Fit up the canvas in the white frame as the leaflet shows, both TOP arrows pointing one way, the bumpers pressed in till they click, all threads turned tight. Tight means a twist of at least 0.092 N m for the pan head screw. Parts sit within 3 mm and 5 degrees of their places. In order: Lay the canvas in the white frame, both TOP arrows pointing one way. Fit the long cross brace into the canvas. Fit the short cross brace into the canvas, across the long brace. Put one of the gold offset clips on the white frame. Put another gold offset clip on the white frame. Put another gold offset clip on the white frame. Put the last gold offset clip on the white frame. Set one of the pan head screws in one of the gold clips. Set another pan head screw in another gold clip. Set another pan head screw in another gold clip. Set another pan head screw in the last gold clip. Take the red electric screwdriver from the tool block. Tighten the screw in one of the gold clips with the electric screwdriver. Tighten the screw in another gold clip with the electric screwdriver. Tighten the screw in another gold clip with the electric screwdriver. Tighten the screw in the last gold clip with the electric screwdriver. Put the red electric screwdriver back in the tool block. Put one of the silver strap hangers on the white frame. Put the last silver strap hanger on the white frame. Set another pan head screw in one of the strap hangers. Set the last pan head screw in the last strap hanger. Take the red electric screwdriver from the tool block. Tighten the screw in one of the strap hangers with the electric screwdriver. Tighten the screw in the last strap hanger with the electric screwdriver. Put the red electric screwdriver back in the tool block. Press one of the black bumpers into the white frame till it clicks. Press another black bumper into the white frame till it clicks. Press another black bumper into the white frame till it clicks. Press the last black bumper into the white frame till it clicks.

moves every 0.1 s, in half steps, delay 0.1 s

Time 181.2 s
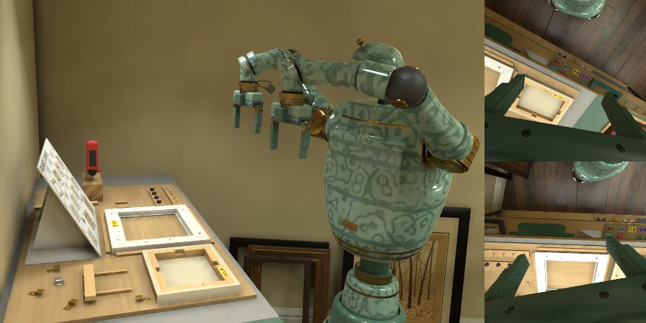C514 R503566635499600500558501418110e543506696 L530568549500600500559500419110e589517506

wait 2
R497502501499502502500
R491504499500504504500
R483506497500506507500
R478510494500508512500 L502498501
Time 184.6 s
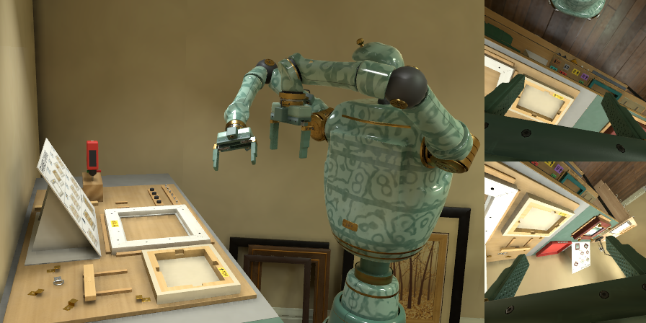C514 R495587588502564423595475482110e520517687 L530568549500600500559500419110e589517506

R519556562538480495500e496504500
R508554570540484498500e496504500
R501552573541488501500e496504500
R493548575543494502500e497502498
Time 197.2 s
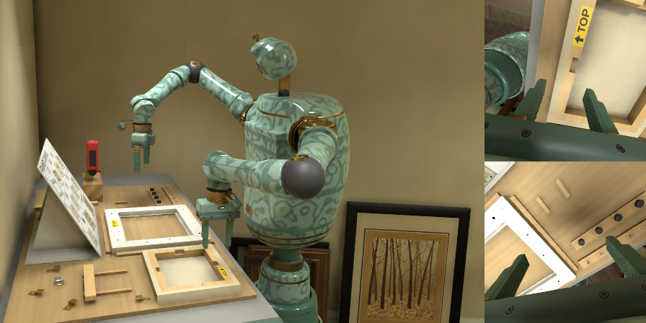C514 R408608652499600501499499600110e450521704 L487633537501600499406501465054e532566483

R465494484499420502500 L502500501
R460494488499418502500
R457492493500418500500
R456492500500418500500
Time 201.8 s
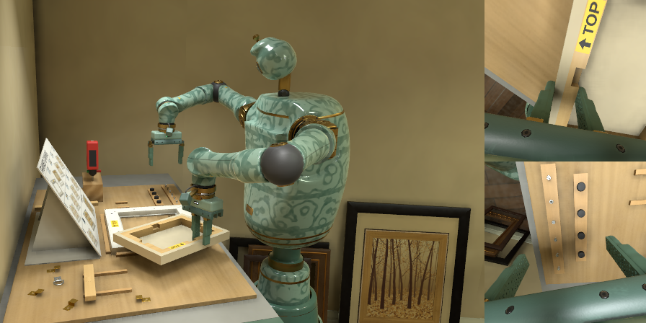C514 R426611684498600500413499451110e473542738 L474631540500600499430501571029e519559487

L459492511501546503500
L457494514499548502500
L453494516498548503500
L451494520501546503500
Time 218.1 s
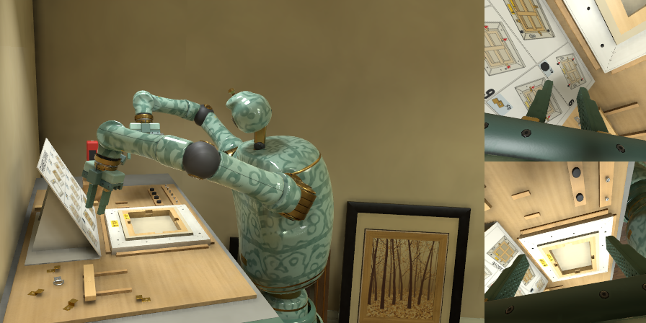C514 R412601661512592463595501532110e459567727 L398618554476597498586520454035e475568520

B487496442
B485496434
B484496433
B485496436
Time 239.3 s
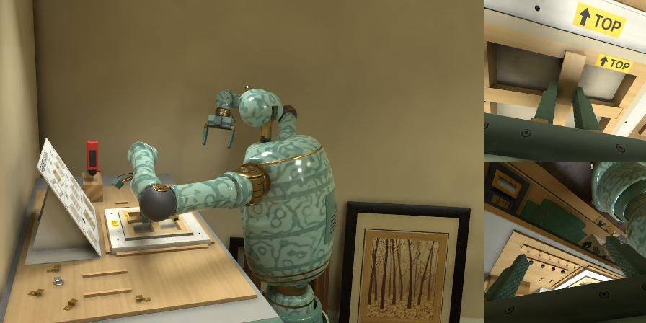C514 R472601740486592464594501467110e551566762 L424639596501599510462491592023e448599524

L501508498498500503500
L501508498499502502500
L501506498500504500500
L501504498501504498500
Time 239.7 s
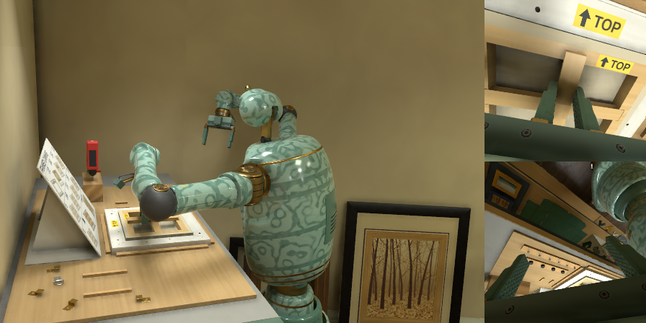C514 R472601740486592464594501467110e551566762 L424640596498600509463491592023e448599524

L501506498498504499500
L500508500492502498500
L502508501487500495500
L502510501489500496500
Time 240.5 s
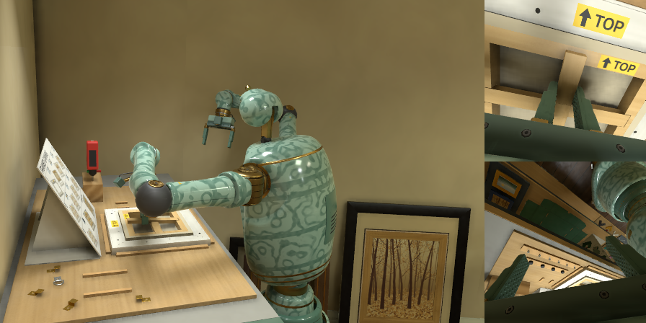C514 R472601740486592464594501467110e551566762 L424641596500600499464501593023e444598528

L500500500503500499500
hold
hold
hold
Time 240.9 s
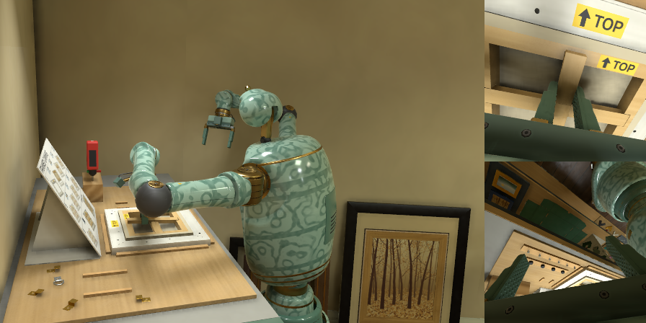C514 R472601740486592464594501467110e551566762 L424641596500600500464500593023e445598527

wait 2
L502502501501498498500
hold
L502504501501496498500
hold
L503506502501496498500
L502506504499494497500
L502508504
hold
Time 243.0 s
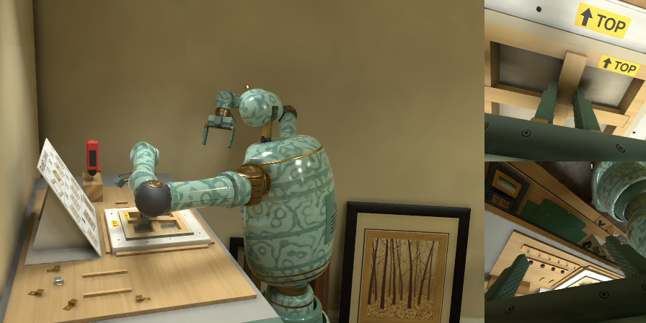C514 R472601740486592464594501467110e551566762 L424641596501600500462501592023e444598528

L503508499501502498500
hold
L503508499500504500500
hold
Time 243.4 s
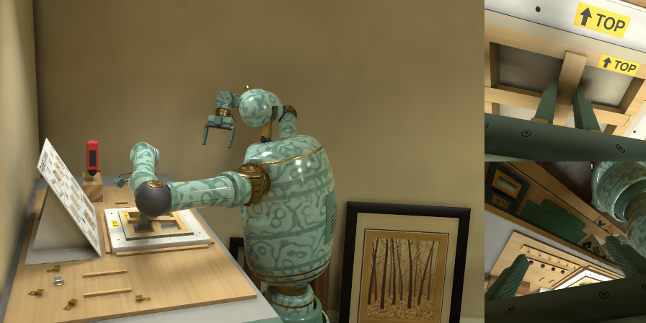C514 R472601740486592464594501467110e551566762 L424641596501600500463500593023e444598528

L502508497498504499500
L502508497499504497500
L502508497501504498500
L502508497500506500500
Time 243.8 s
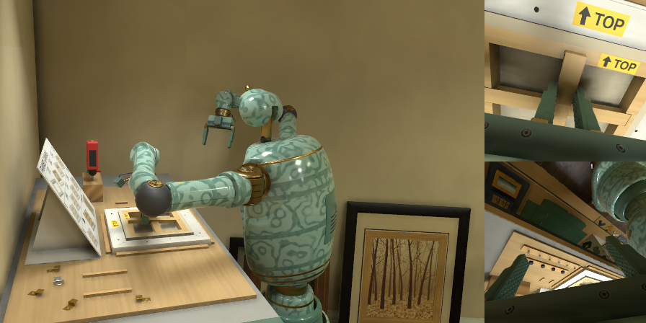C514 R472601740486592464594501467110e551566762 L424641596501600500465501594023e444598528

L503508495
L503508495498506499500
hold
hold
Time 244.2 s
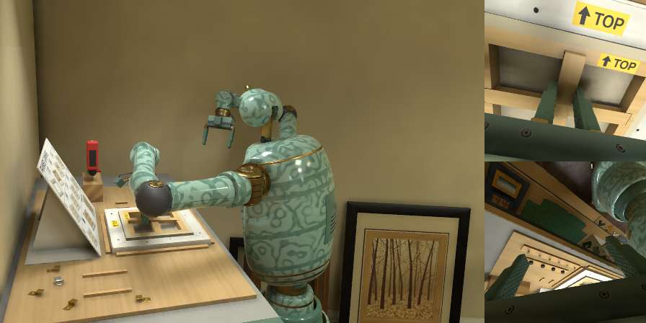C514 R472601740486592464594501467110e551566762 L425641596501600500466500594023e444598528

hold
L502508497500506500500
hold
L503508495
L501500498500500500500
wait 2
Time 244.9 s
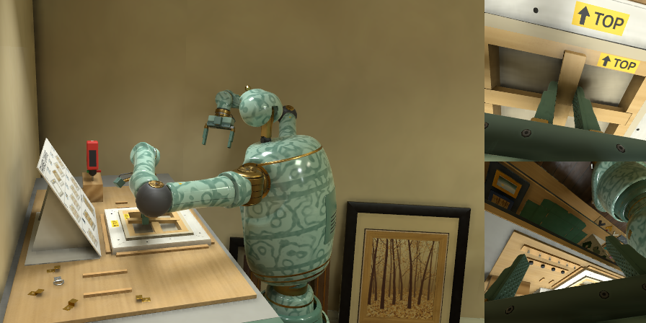C514 R472601740486592464594501467110e551566762 L425641596501600500466500594023e445598527

hold
hold
L500488500498498499500
L500476500
L500480500499498502500
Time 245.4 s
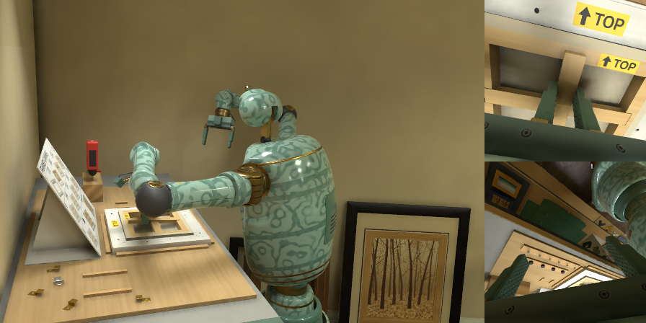C514 R472601740486592464594501467110e551566762 L424640596501600500465501594023e444597528

hold
hold
L500498500
hold
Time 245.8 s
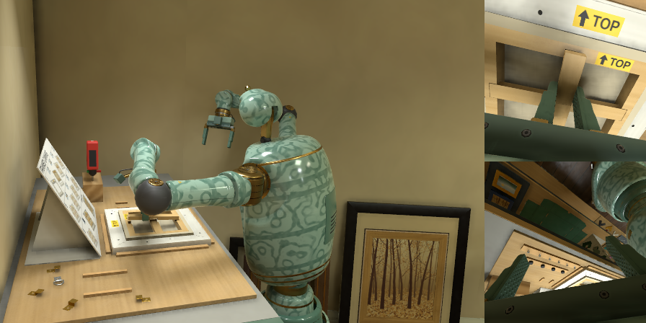C514 R472601740486592464594501467110e551566762 L424638596500600499465501594023e444596528

L502500501503500499500
L503502502508498498500
L504504500511498497500
L504504500512498500500
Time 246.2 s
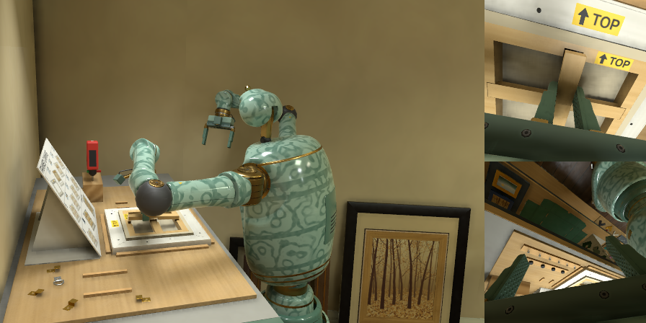C514 R472601740486592464594501467110e551566762 L425638596501600503464498593023e445597527

L503504502510498499500
L503504502510498499500
L500502500
L499502497502498501500
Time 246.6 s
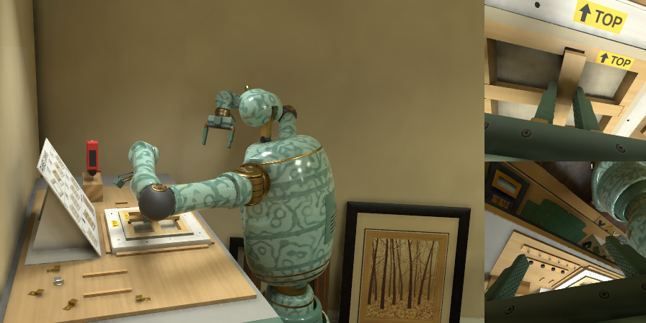C514 R472601740486592464594501467110e551566762 L425639596502599510463491592023e448599524

L499502497
L499502497499498502500
L499504497498498503500
L501506498499500506500
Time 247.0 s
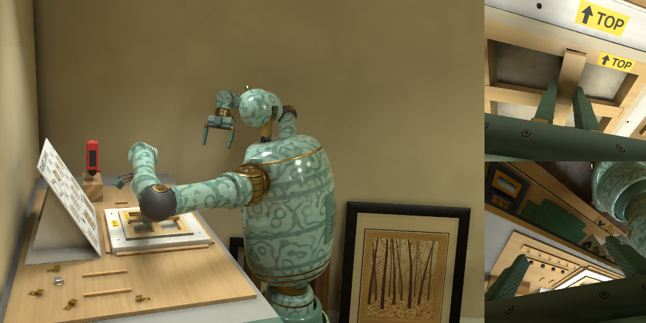C514 R472601740486592464594501467110e551566762 L425640596501599510461491592023e448599524

L503504499500502504500
L501504498498504503500
hold
L501504498497506501500
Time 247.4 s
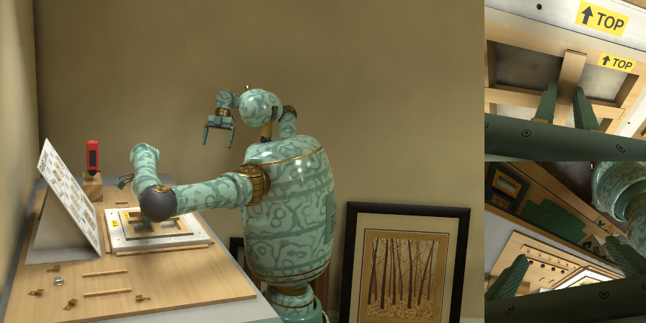C514 R472601740486592464594501467110e551566762 L425640596499600510463491592023e448599523

L501506498491504499500
L500508500485502498500
L502510501488500497500
L502512501494500499500
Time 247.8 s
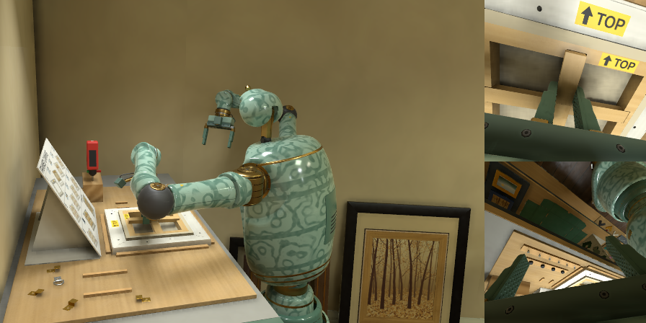C514 R472601740486592464594501467110e551566762 L425641596499600502464498593023e446598526

L502512501497500498500
L502514501497500498500
hold
L500500500503500499500
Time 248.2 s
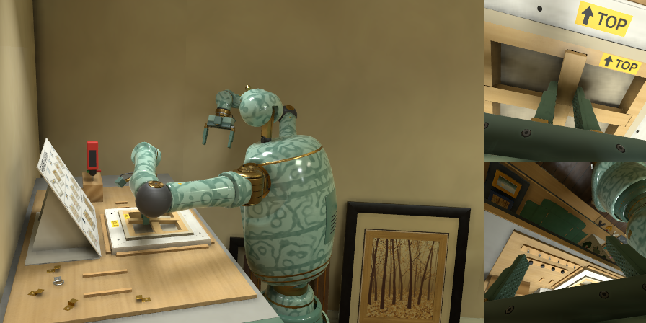C514 R472601740486592464594501467110e551566762 L425641596500600499464501593023e444598528

hold
hold
hold
hold
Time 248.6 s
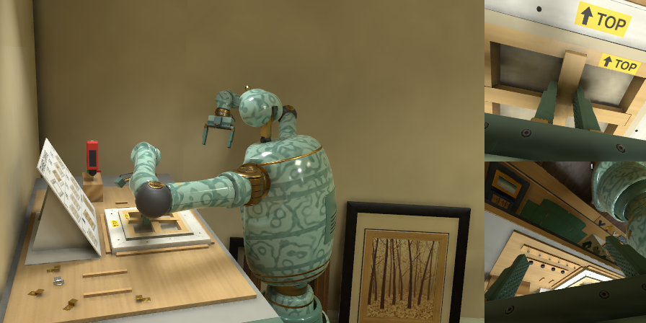C514 R472601740486592464594501467110e551566762 L425641596500600500464500593023e445598527

hold
L503502499
L503502499501498498500
L502504501
L502504501501496498500
hold
L501506503499496497500
L501506503499494497500
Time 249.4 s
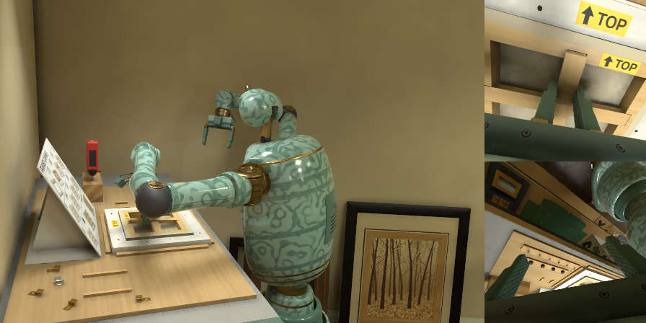C514 R472601740486592464594501467110e551566762 L425641596500600500463501593023e444598528

L502508504
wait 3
L501508503500496500500
hold
L501508503501494498500
hold
hold
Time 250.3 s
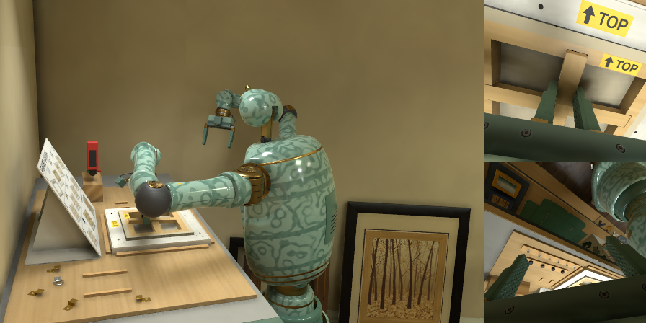C514 R472601740486592464594501467110e551566762 L425641596501600499461501592023e444598528

L502508501500498500500
hold
L502508501500500500500
hold
L503508499501502498500
hold
L503508499500504500500
hold
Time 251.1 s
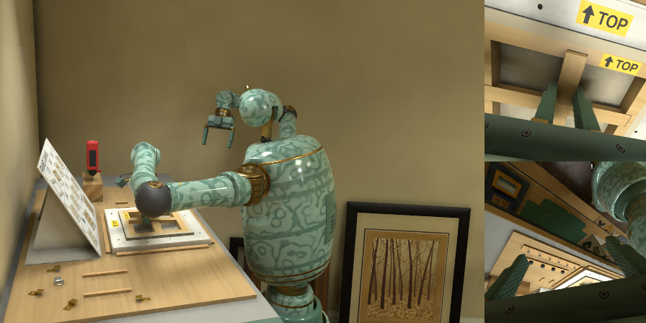C514 R472601740486592464594501467110e551566762 L425641596501600499462501593023e444598528

L504508498500504500500
L504508498501506498500
hold
L502508497498506499500
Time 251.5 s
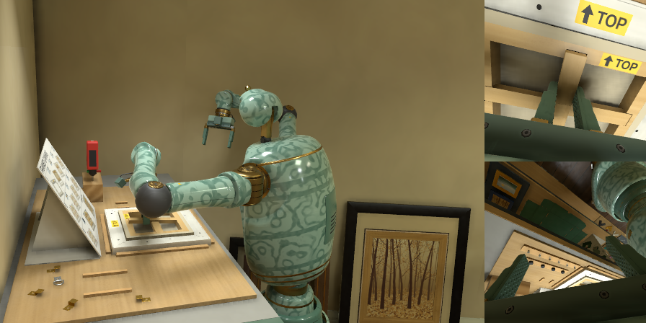C514 R472601740486592464594501467110e551566762 L425641596501600500464500593023e444598528

hold
L502508497
hold
L503508495500506500500
hold
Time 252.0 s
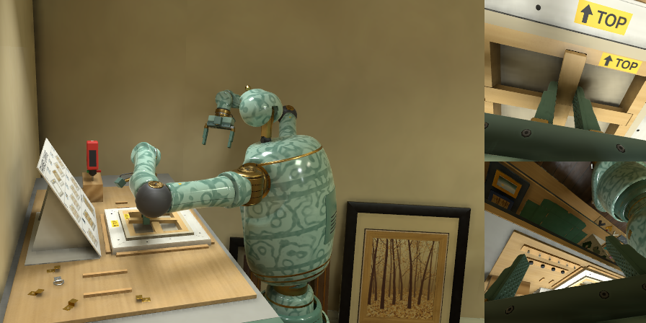C514 R472601740486592464594501467110e551566762 L425641596501600500465501594023e445598527

hold
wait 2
L502508497499506497500
hold
L501500498500500500500
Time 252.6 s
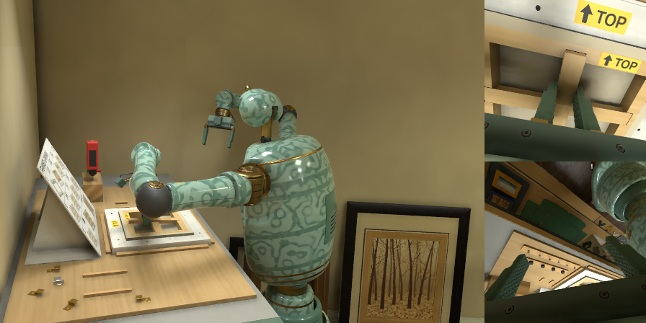C514 R472601740486592464594501467110e551566762 L425641596501600500466501594023e445598527

hold
hold
hold
hold
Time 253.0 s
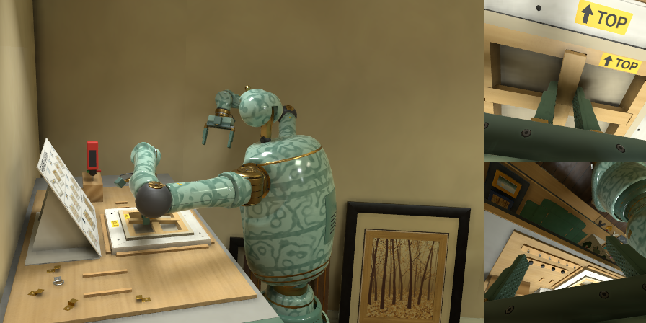C514 R472601740486592464594501467110e551566762 L425641596501600500465500594023e445598527

L500498500
L500486500499500502500
L500476500499498502500
L500480500
hold
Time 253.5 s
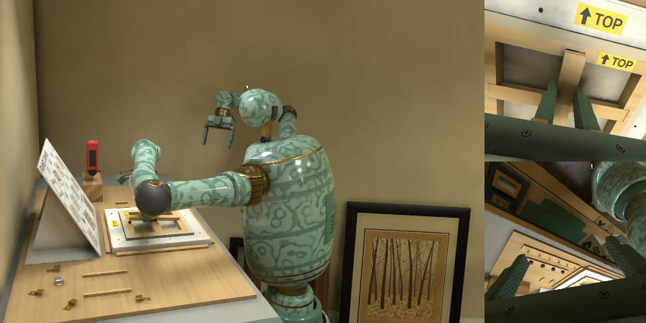C514 R472601740486592464594501467110e551566762 L425638596500600499464501593023e444597528

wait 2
L502500501
hold
L502502501503498499500
L502502501508498498500
L502504501510498499500
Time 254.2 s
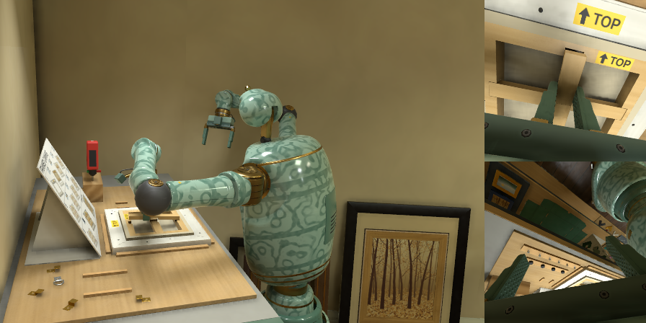C514 R472601740486592464594501467110e551566762 L425638596501600501464500593023e445597527

L504504500512498500500
L504504500512498500500
L502502501510498499500
L500504500505498499500
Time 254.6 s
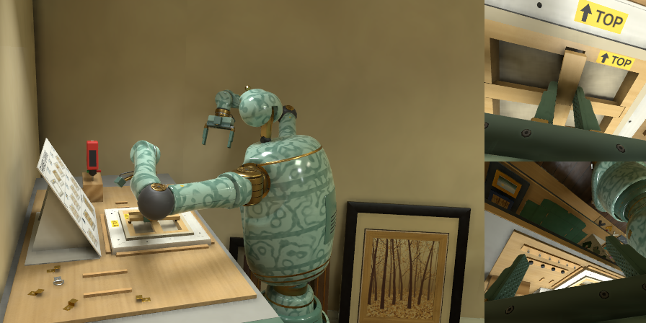C514 R472601740486592464594501467110e551566762 L426639596501600509463492592023e447599524

L499502497503498499500
L499502497
L499502497499498502500
L499504497498498503500
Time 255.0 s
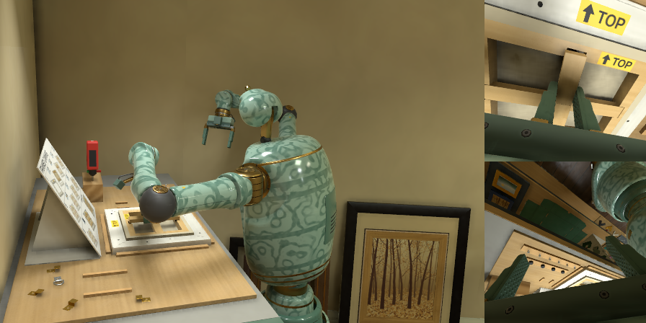C514 R472601740486592464594501467110e551566762 L425640596502599511461491592023e448600524

L500506500498500508500
L501506498499502506500
L501504498498504503500
L502506497499506502500
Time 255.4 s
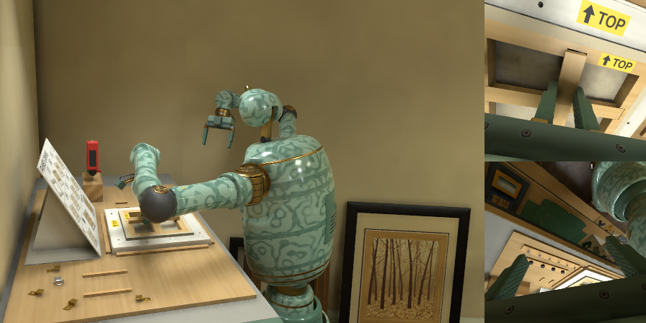C514 R472601740486592464594501467110e551566762 L425640596499599510461490592023e448600523

L501506498496506502500
L501508498491504499500
L500510500485502498500
L500512500487500499500
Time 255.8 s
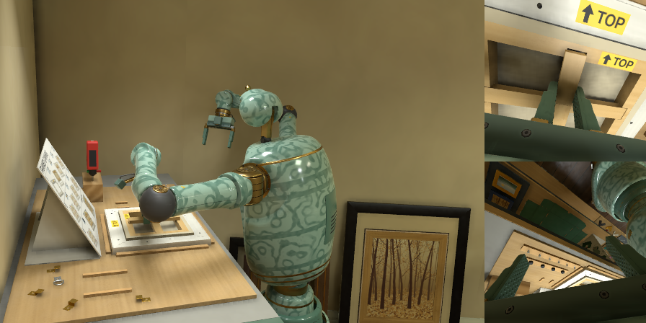C514 R472601740486592464594501467110e551566762 L425640596500600506463495593023e446599526

L500500500500500500500
hold
L501500498504500500500
hold
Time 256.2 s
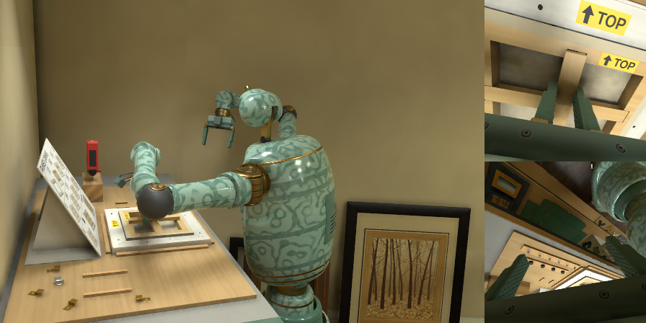C514 R472601740486592464594501467110e551566762 L425640596500600504463497593023e446599526

hold
hold
L502490501494500499500
L502482501490500497500
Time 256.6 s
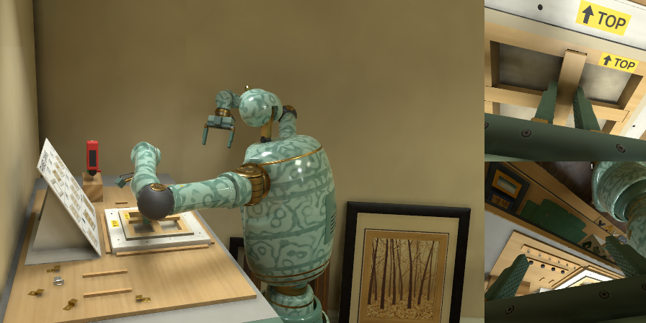C514 R472601740486592464594501467110e551566762 L425640596500600504463497593023e446599526

L499486502492500498500
L500494500
hold
hold
